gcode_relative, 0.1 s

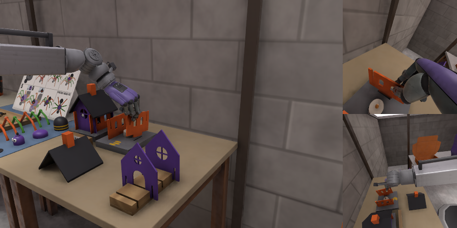R 718 -516 894, 25 -7 -97, -29 -96 0, 0, tips 17 42 122, 22 56 122, 4 55 122, -8 31 78, -18 32 71. Base. Camera -149 -780 1192, 94 14 -31, 14 -99 -1

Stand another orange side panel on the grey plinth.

G91 G1 X0.4 Y-0.2 Z-1.8
